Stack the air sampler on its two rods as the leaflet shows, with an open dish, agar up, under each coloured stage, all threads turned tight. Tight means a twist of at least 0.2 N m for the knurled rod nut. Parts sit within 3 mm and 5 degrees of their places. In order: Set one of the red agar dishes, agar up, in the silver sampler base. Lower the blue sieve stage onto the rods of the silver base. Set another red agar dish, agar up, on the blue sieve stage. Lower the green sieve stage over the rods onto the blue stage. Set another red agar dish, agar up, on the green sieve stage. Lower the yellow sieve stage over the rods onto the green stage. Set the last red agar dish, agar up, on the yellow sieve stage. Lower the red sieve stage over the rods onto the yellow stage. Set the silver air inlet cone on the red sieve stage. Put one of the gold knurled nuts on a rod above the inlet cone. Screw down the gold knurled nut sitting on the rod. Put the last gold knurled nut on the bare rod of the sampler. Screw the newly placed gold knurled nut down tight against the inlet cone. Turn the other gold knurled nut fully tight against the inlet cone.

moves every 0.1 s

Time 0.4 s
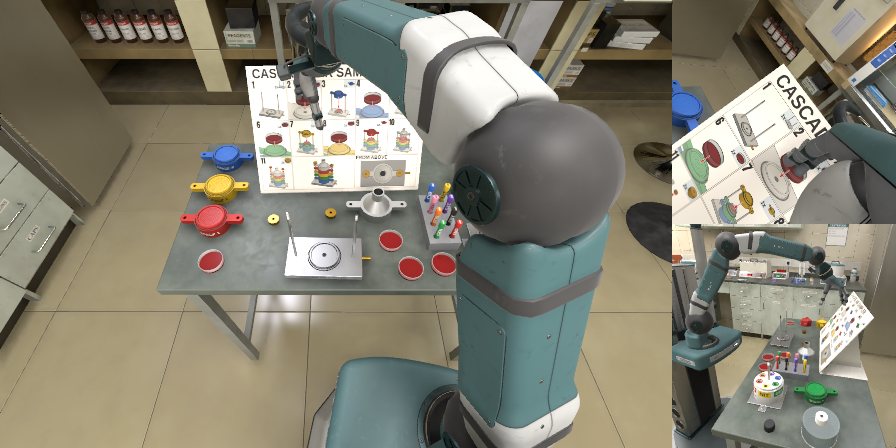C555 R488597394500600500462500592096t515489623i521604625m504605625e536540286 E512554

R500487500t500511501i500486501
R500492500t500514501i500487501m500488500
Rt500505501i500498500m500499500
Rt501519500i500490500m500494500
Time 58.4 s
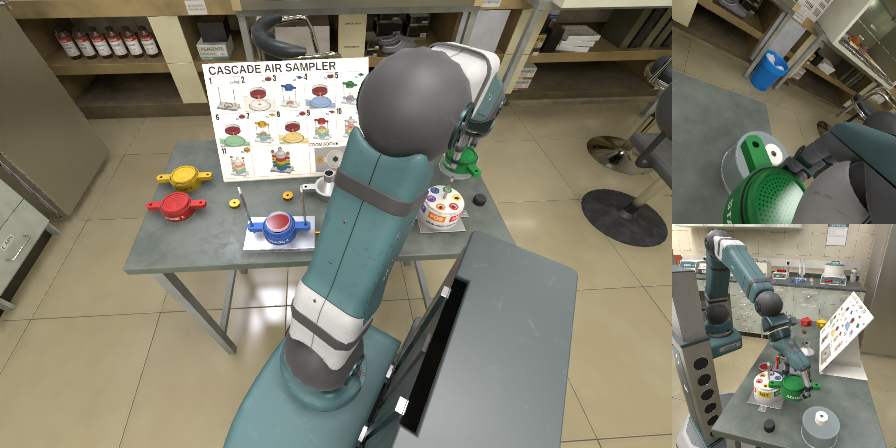C552 R581628402500600500559500581073t515502625i522592628m504589625e516540313 E440552

B429499518
B427499519
B426499519
B426498520
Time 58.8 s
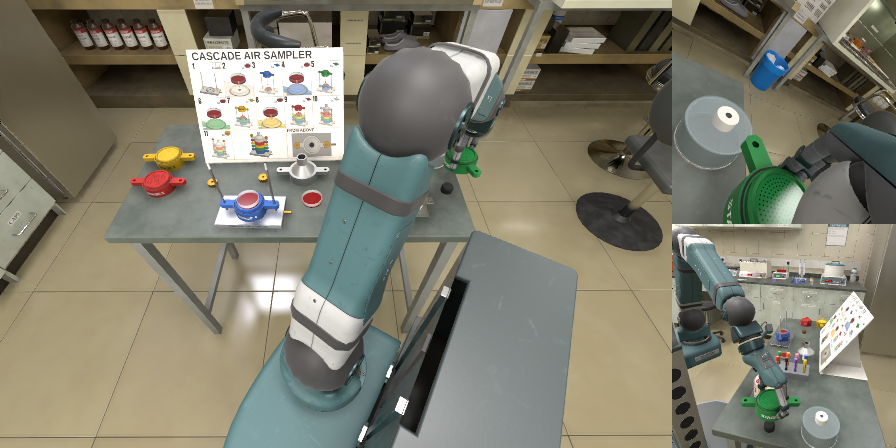C552 R581628402500600500559500581073t515502625i522592628m504589625e519540311 E440552

B426498520
B428499518
B431499516
B435499517
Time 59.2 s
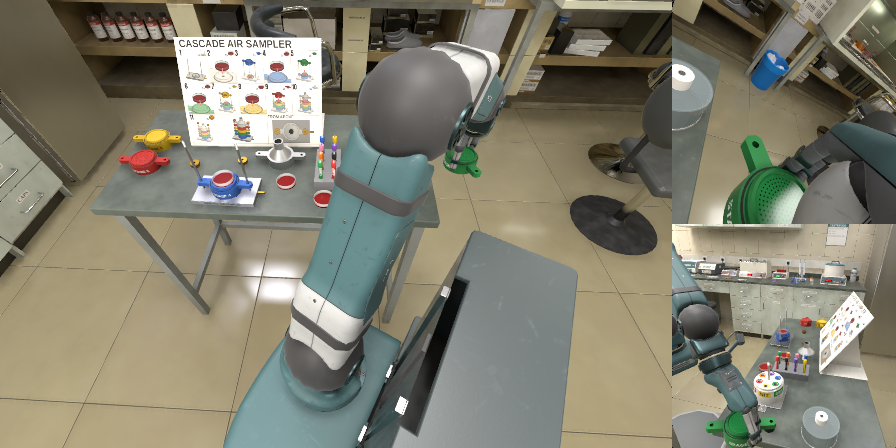C552 R581628402500600500559500581073t515502625i522592628m504589625e516540313 E440552

B439499517
B444499514
R500499500500500499500 B451499513
B457499510
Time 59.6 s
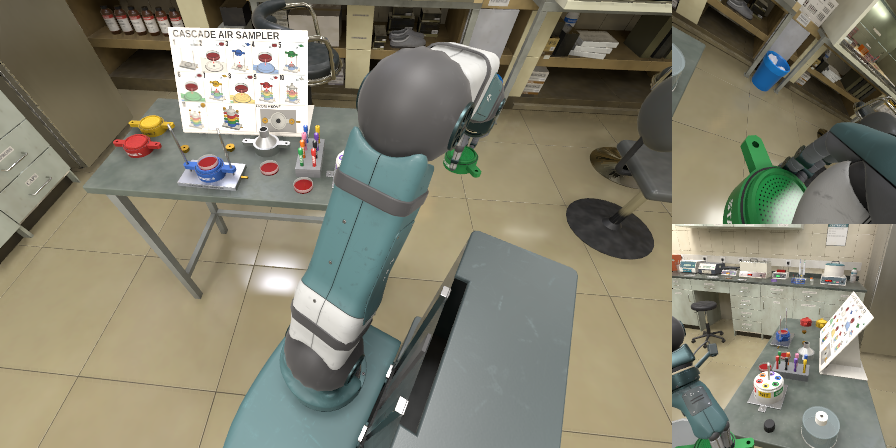C552 R581628402500600500559500581073t515502625i522592628m504589625e517540313 E440552

B465500508
R499499500500500500500t503542494i498483501 B473500506
B481500505
B489500504
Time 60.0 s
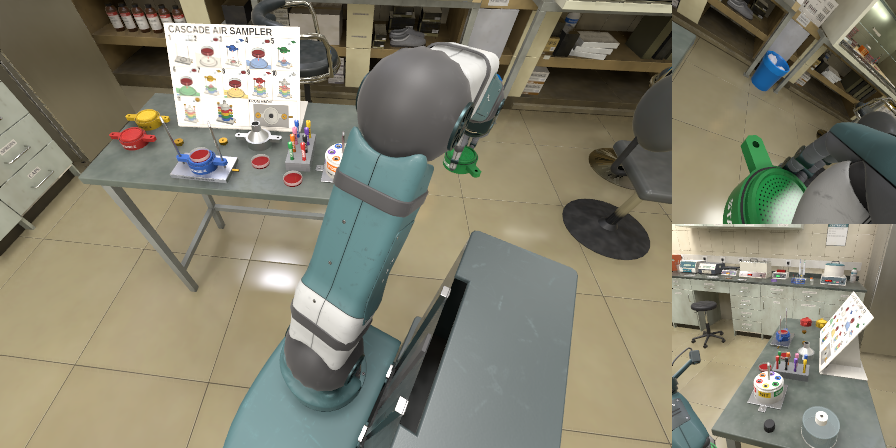C552 R581627402500600500559500581073t515502625i521592628m504589625e518540312 E440552

hold
hold
hold
hold
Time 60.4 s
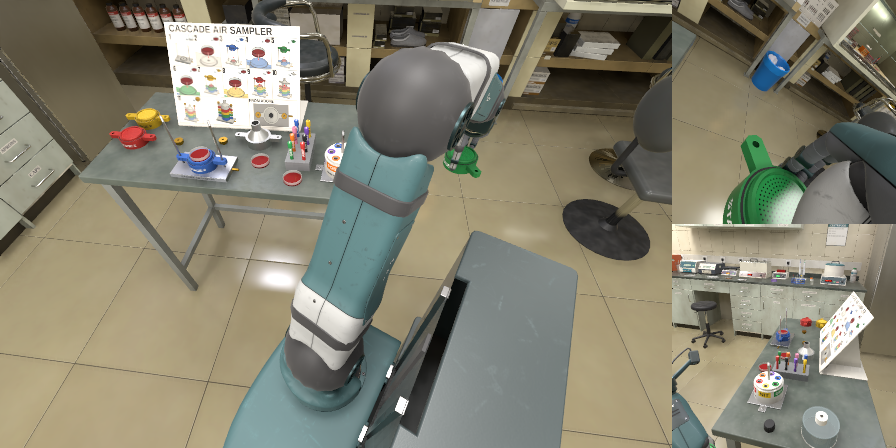C552 R581628402500600500559500581073t515502625i521592628m504589625e519540311 E440552

hold
hold
R497494503500499500500
R492489506500498500500
R484489513500496500500
